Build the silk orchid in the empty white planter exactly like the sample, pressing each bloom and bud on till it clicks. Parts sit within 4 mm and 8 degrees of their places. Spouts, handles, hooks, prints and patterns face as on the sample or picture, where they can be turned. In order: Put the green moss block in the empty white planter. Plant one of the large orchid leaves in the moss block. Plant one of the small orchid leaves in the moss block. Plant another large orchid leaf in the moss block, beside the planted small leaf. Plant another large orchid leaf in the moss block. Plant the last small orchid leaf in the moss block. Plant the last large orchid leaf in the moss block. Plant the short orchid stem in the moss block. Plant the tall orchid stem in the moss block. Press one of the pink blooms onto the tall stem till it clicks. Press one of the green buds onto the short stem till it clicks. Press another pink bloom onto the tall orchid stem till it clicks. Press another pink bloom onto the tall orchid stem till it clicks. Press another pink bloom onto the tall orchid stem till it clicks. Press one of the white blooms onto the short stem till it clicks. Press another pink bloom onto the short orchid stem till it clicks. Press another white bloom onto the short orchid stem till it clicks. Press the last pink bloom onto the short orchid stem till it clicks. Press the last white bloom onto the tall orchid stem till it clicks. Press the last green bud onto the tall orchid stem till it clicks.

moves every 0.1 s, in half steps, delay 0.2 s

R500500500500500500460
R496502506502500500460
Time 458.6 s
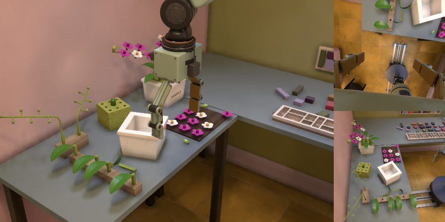C529 R505648504500600500560500580176e593488482

R493504518504500500460
R481508541508500500500
R470512565514500502460
R460516581520500501460
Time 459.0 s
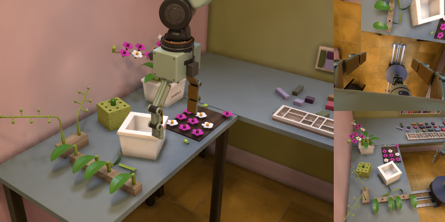C529 R503649508500600503560498580152e591489483

R457518591526500501460
R453518595528500501460
R453518597530502503460
R455516597530502503460
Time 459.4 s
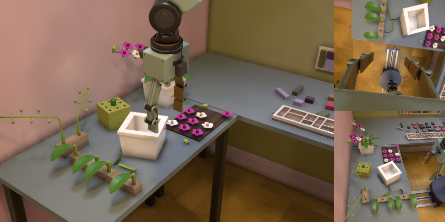C529 R495652525500599517560487579106e582494487

R453516597532500503460
R455516593530500503465
R458516587526500503500
R466512575522498503500
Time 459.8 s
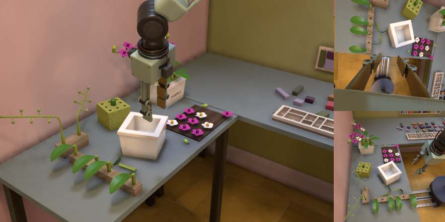C529 R486656545500594534561473575048e572501491

R472510561518498503500
R479506541
R485504526508500504500
R492502514
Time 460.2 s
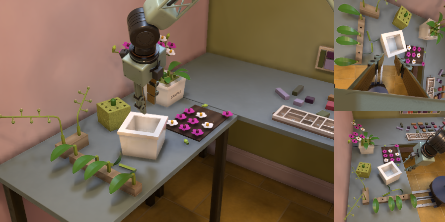C529 R480658558499590543561466572042e566506494

hold
R500500502
hold
hold
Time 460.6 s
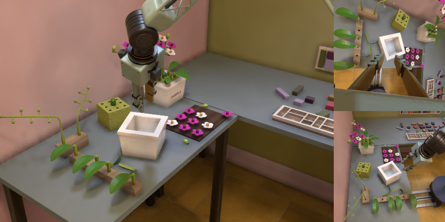C529 R479659560498589545561466571042e566506495

R496502508
R491508520498500500500
R481516545494500502500
R470526571492500506500
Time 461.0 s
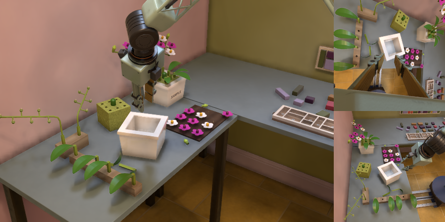C529 R478659561498590544561466571042e565507496

R461530591490498508500
R455532599490498508500
R455532603490498508500
R455534603490498510500
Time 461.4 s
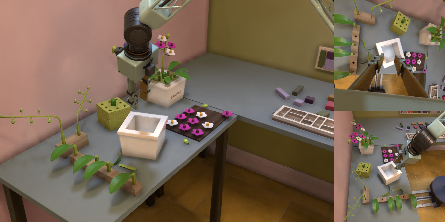C529 R471665578496592538562473574042e560515508

R455534605490498510500
R453532605492498510500
R453532603492498512500
R455534605492498512500
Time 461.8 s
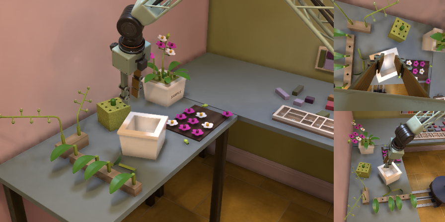C529 R461672599492595530562481576042e555527524

R455534605492500512500
R453536605490498512500
R455534599490498512500
R459534597492498512500
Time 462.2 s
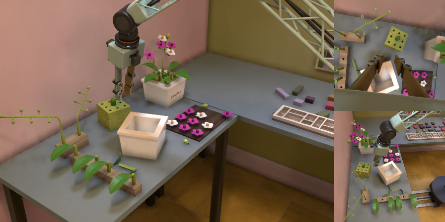C529 R452679620487597522563491577042e550544541

R460534581494500510500
R468534565496500508500
R477528545500500508500
R487522526
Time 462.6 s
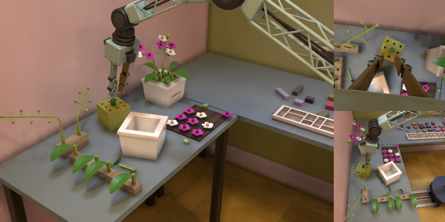C529 R445685636483597515563499578042e547563555

R492512510
hold
R498502500
hold
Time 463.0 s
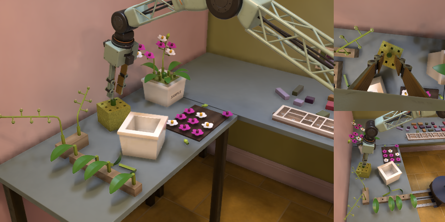C529 R443689640480597516563500578042e546567557

hold
R498510500
R496522502
R492538504
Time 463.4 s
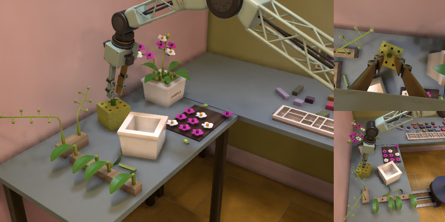C529 R443689640480597517563500578042e546567557

R490544508
R490538506500500502500
R494528504
R498514502
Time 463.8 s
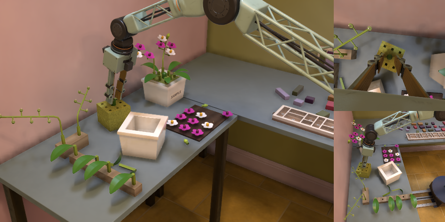C529 R441697641480597516563500578042e544573558

hold
R500500500
hold
R500500500500498500460
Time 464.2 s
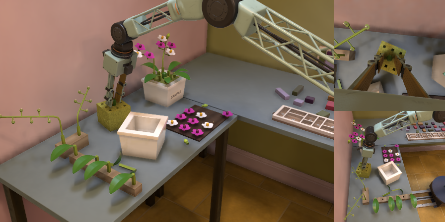C529 R441699641479596516563500578042e544574559

R500500500500498500460
R500500500500500500460
R500500500500502500469
hold
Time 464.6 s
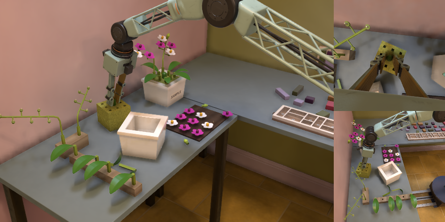C529 R441699641479596516562500578024e544574559

R500500500500500500500
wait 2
R500488500
R500470500
R504436496500494500500
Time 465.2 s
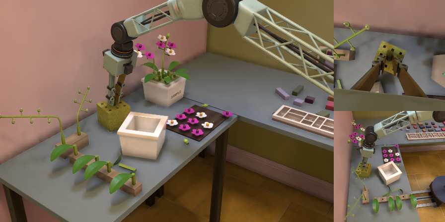C529 R441699641479596516563500578023e544574559

R510410488500488500500
R519392473500484500500
R529394461500482498500
R539402449500480498500
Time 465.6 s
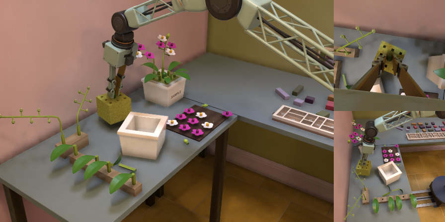C529 R442684639478596515557500582023e548564556

R544412441498478498500
R552422432498476496500
R556428428496474496500
R560442422496472496500
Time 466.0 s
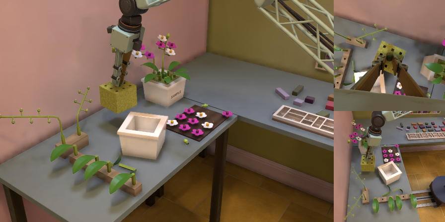C529 R451666627476596512544499590023e557542548

R564454418496470496500
R564474414498468498500
R564494412498468498500
R562512416498468496500
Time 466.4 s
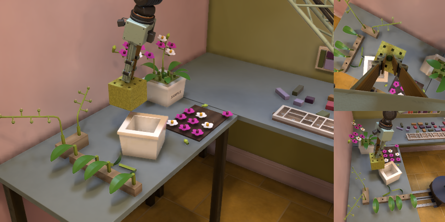C529 R463657611474596507524499597023e568524539

R556522424496470496500
R542530441496474496500
R531534457496482498500
R517526475498490498500
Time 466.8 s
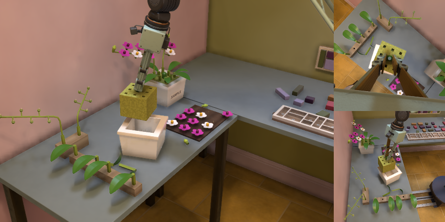C529 R475662596473596502504499600023e575515533

R510518490498494498500
R504506498
hold
hold
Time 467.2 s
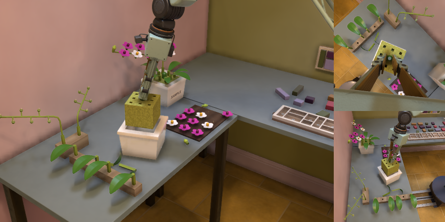C529 R477666592474597499498500600023e574516534

hold
hold
R500504500
R500510500
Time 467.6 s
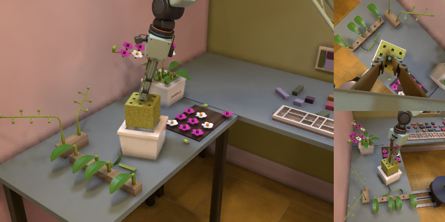C529 R477666593474596499498500600023e574516534

R500516500
R502514500
R502512500
R502508500
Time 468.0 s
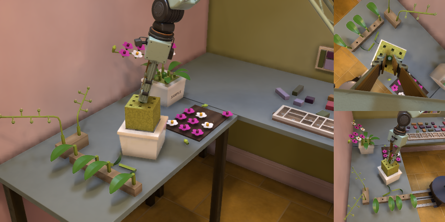C529 R477670593474596499498500600023e573517535

R502502500
R500498500
hold
hold
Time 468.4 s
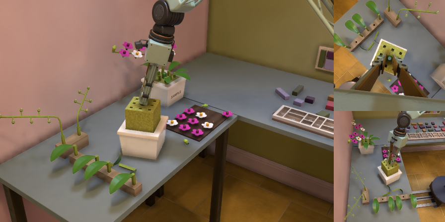C529 R477671593474596499498500600023e573518535

R502510500
R502524500
R500542500
R502548500
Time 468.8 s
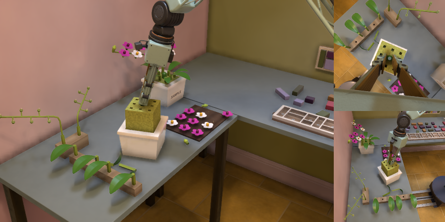C529 R477674593474596499498500600023e572519536

R500554500
R500556500
R500550500
R502544500
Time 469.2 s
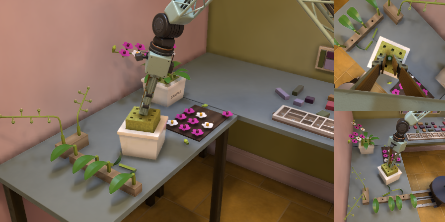C529 R477686593473596499498500600023e568525539

R502532498
R502520498
hold
hold
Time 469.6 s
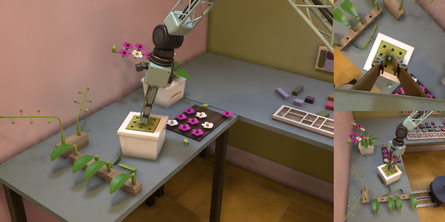C529 R477694592473596499498500600023e565529541

hold
R500502500500500500511
hold
hold
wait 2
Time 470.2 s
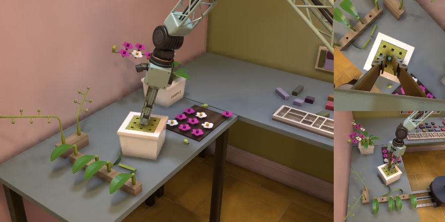C529 R477694593473596499498500600028e565529541

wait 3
R504488500
R508472502
R512454502
R514448500500498500488
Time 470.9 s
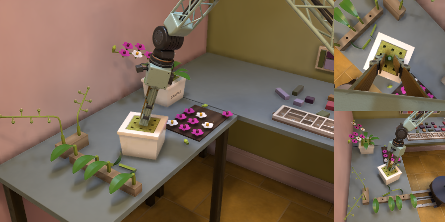C529 R477693592473596499498500600034e566527541

R512454496496494500500
R512466488494488504500
R513472464490478510500
R518472431486472514500
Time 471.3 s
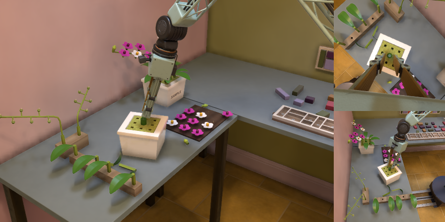C529 R480683592473596498496501600027e571521539

R517484409486468516500
R511502400485468518500
R503522402483466519500
R496534412483466519500
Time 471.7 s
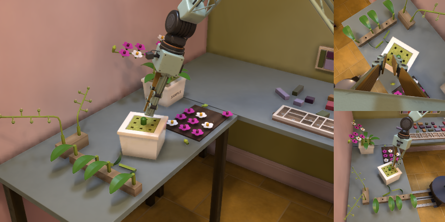C529 R483679578465593485476506597022e576516537

R490540420481468521500
R490540424481468521500
R490538430481468523500
R486538432483470525500
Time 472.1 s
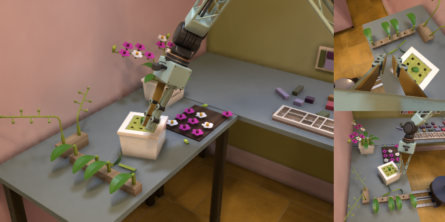C529 R482685560458585468454511588022e572522541

R484538434483470526500
R486538434483472526500
R484540436485472526500
R484538436485474528500
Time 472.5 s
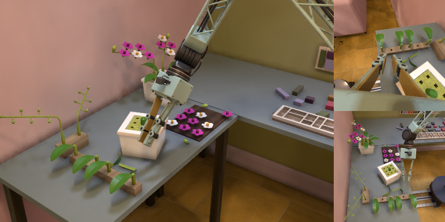C529 R480693546454574451435510575022e566532547

R482536440487478526500
R485532448489484522500
R487524464492490514500
R491516478494496508500
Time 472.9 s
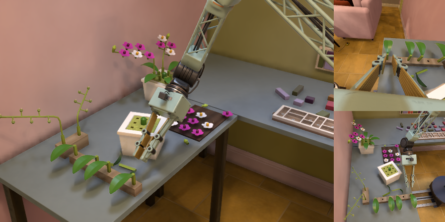C529 R476700534452561437422503562022e558545552

hold
R500502496
hold
hold
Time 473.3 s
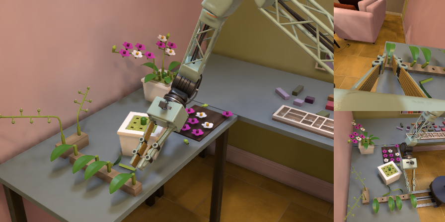C529 R475703530451557434420501560022e556549553

R496506496500498500500
R490512490
R486516484502498498500
R487516480
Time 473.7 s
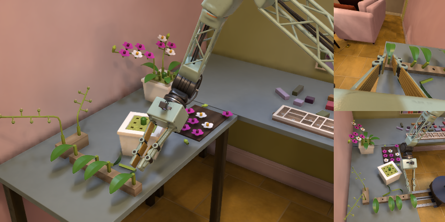C529 R474703529451557433419501559022e555550553

R490512484
R492510490
hold
hold
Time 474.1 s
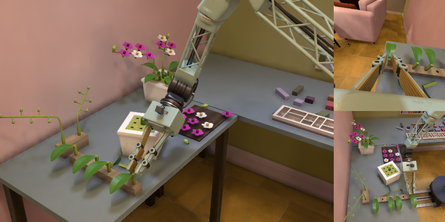C529 R472706526453557433419501559022e552551551

R500500502500500502478
R500500500
R500500500500500500500
hold
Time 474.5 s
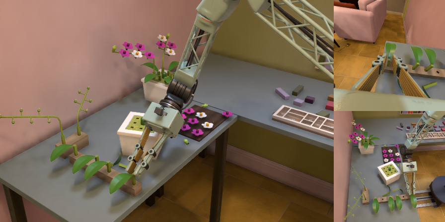C529 R471707526452557433419500559022e552552551

hold
hold
hold
hold
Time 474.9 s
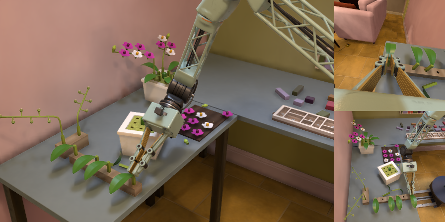C529 R471707526452557433419501559009e552552551

R502486500
R502470500
R500452500
R500450500500500498500
R500460502502504492500
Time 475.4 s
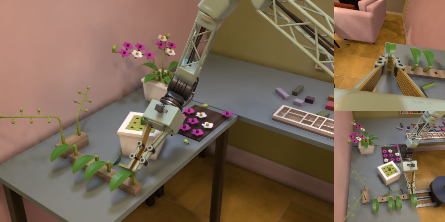C529 R472701526452557434419500559009e554547549

R500474508504512484500
R498480514503520476500
R501474522505524472500
R499470528509526470500
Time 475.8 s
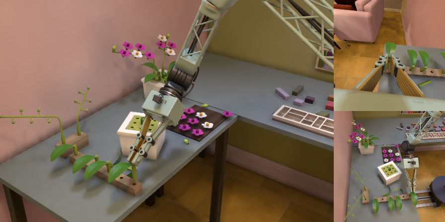C529 R472695527453563438425508565009e557539544

R499468532511526470500
R499466536511528472500
R499464538511530474500
R499462540511532476500
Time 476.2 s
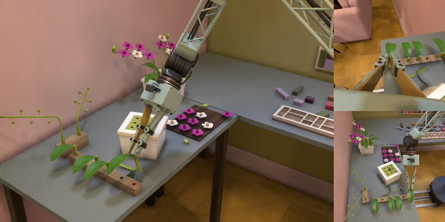C529 R471688534456575450441518579009e562527536

R499460542511532478500
R499460544511534480500
R499462544511534480500
R499460544511534482500
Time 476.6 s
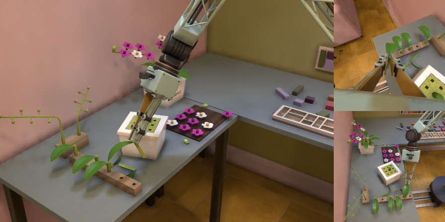C529 R472680543459584465464520591009e568518529

R501460548513534482500
R501460550514536484500
R499460550516538486500
R499460552516538488500
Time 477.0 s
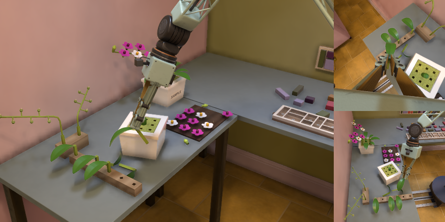C529 R472672552463591481490516598009e572511523

R501460552516538490500
R502462558516538492500
R502462558516536494500
R502466562516538494500
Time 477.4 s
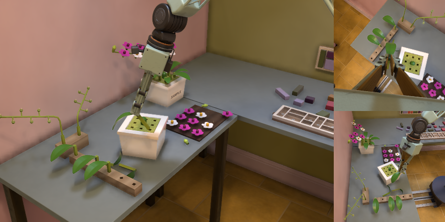C529 R472664563467594499517507598009e576507517

R504472564516538496500
R504480566518538495500
R506490566518538495500
R506502556518540495500
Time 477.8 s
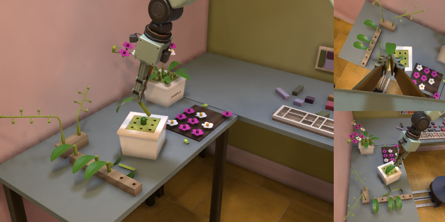C529 R472658576472595516542497591009e576505515

R507510548516540498500
R505514536518538497500
R507516528518538497500
R505516522518538497500
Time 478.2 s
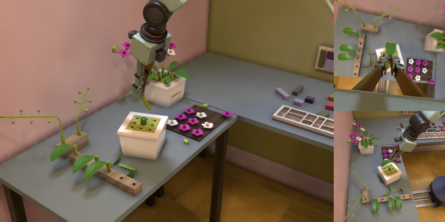C529 R474658586480593531565489575009e572508514

R507514520518538499500
R504514516520538499500
R504516514520538501500
R504514514522536503500
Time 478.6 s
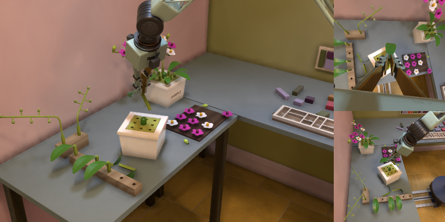C529 R475661590490589545582482554009e565512512

R506514514522534503500
R504514512522534505500
R504514510522534505500
R504514510524534507500
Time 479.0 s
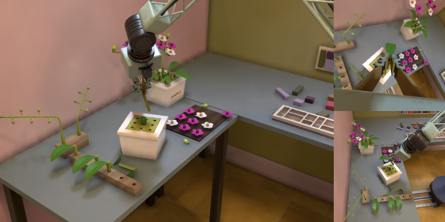C529 R475664593500581558594480529009e558517509

R504516510526532509500
R504516510526530509500
R504518510526530511500
R502522508526528511500
